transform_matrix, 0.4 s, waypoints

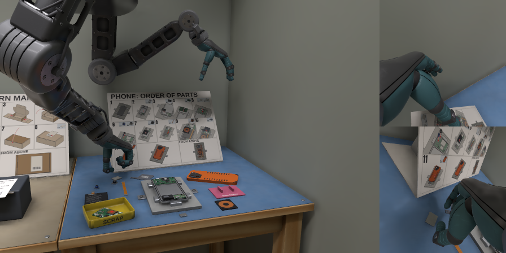R 34 144 29, 1 1 -100, 85 52 2, 18, tips 17 24 107, 17 70 108, 6 43 74, -10 41 66. L 402 221 328, 0 0 -100, -100 0 0, 96, tips 15 12 123, 21 -106 124, 4 -106 125, -13 -107 122. Base. Camera -23 -805 368, 30 93 -20, 95 -30 1
right matrix: -0.523 0.852 0.013 0.034 0.853 0.523 0.014 0.144 0.005 0.019 -1.000 0.029; gripper: 0.018; thumb: 0.017 0.024 0.107; index: 0.017 0.070 0.108; middle: 0.006 0.043 0.074; ring: -0.010 0.041 0.066
left matrix: 0.000 -1.000 -0.001 0.402 -1.000 0.000 0.001 0.221 -0.001 0.001 -1.000 0.328; gripper: 0.096; thumb: 0.015 0.012 0.123; index: 0.021 -0.106 0.124; middle: 0.004 -0.106 0.125; ring: -0.013 -0.107 0.122
base: 0.000 0.000 0.000

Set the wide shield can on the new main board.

right matrix: -0.505 0.863 0.014 0.028 0.863 0.505 0.014 0.149 0.005 0.020 -1.000 0.011; thumb: 0.017 0.023 0.107; index: 0.017 0.071 0.108
left matrix: 0.000 -1.000 0.000 0.402 -1.000 0.000 0.000 0.220 0.000 0.000 -1.000 0.328
